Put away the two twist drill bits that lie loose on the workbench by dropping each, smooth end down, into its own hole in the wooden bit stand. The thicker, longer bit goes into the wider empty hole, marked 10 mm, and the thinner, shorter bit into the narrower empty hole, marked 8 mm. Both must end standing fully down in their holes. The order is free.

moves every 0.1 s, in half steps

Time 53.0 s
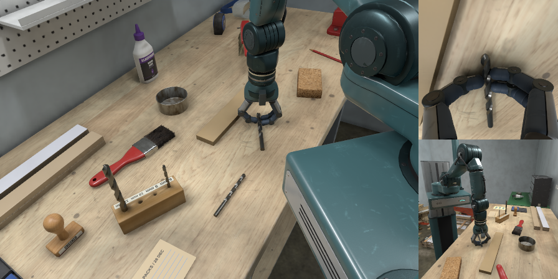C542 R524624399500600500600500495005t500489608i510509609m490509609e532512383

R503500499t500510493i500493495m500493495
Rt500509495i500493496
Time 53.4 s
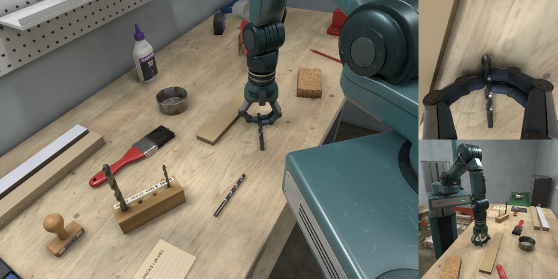C542 R524624399500600500600500495004t500490607i510508608m490508608e532512383

hold
R503478497
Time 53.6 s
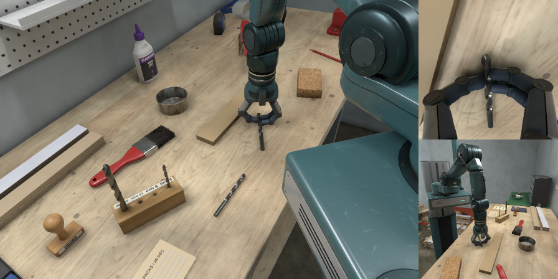C542 R524624399500600500600500495003t500490607i510508608m490508608e532512383

R501454496501498503500
R498432495506490513500
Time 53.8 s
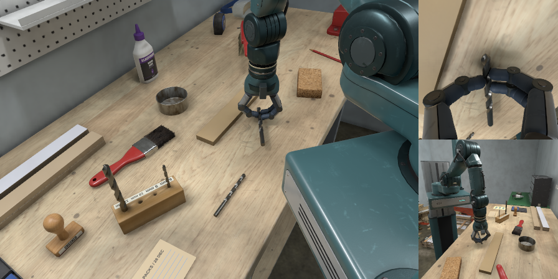C542 R523618398498600501600502497003t500490607i510508608m490508608e534508381

R495420490510480525500
R494422487512474532500
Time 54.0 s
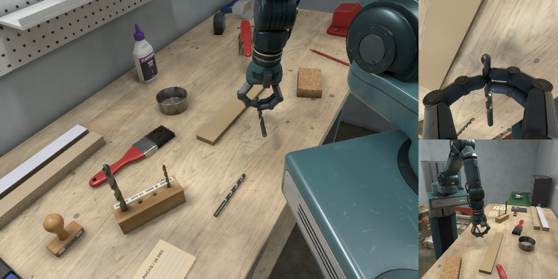C542 R522609397488599505599512505003t500490607i510508608m490508608e539501376

R492432487511474534500
R486434485511472536500
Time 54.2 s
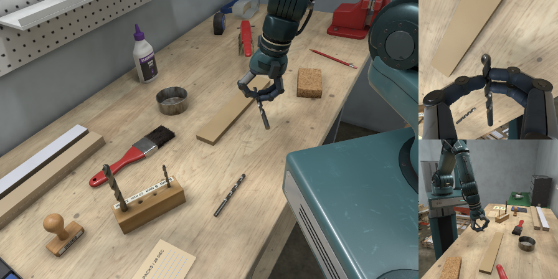C542 R521602396475597507596524516003t500490607i510508608m490508608e547496371

R476426477513468541500
R467418469514466543500
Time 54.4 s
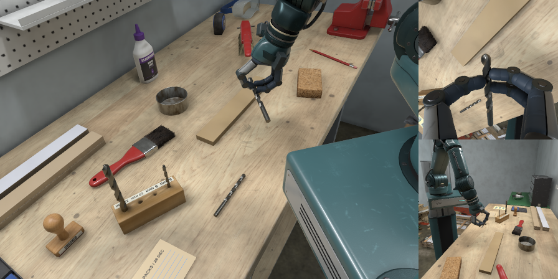C542 R518594393460591508589536529003t500490607i510508608m490508608e556493366

R460418462515466546500e571484455
R452422457514464545500e556490463
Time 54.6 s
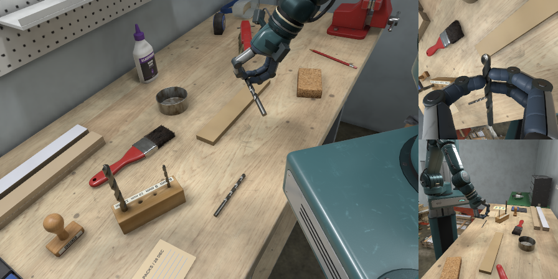C542 R513585389445583507577548542003t500490607i510508608m490508608e564491361

R445428453514464545500
R436436447515464546500
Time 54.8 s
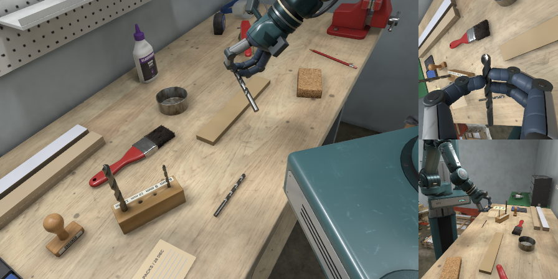C542 R506577384431573503562557554003t500490607i510508608m490508608e568490357

R429444443515466546500
R425454437514466543500
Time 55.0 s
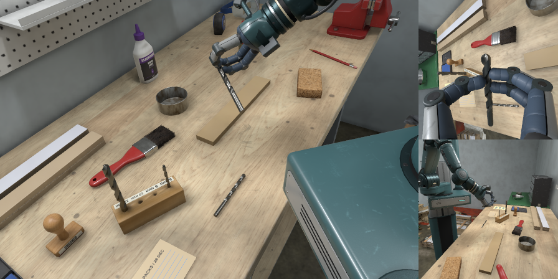C542 R498571377420560498545562564003t500490607i510508608m490508608e568490356

R420464433516464544500
R417476430516464544500
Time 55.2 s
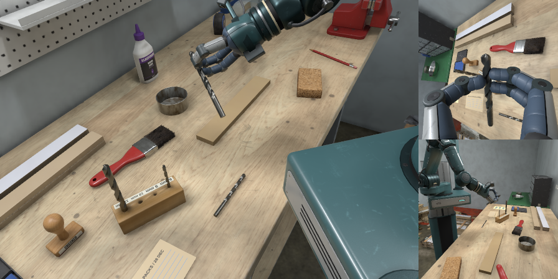C542 R488568370413547490526563573003t500490607i510508608m490508608e564492356

R417490430514466545500
R415504429514466545500
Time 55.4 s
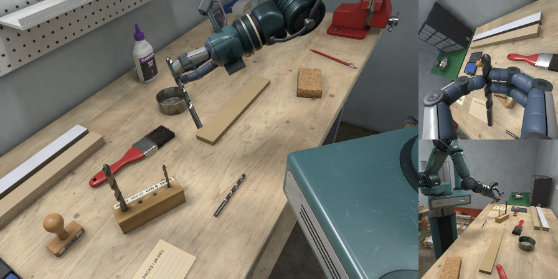C542 R479567363408533481506562578003t500490607i510508608m490508608e556495358

R419520431516466544500
R422534432516466544500
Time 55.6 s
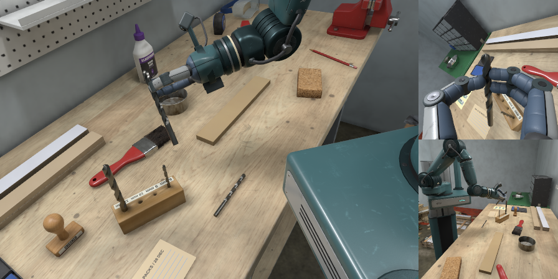C542 R470569355407520470486556581003t500490607i510508608m490508608e546503361

R428550434516464544500
R440564442514470539500
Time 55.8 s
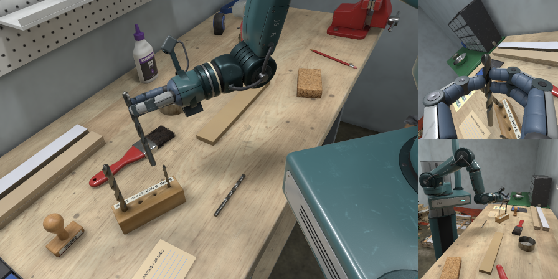C542 R462575348409507459467548581003t500490607i510508608m490508608e534514363

R457568453508480524500
R474564467504490512500
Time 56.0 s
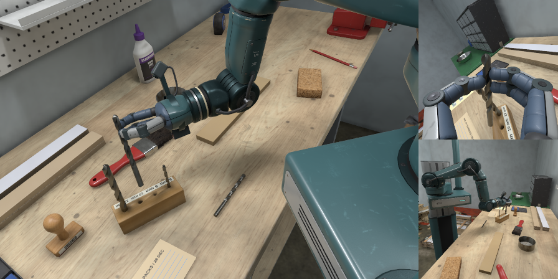C542 R457582344411501454459543580003t500490607i510508608m490508608e526525363

R485552478
R495536485
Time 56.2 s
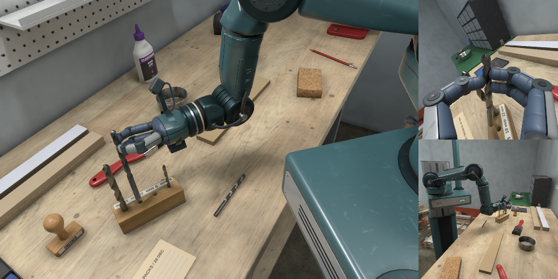C542 R456588342412500453458542580003t500490607i510508608m490508608e523531362

R500516494
hold
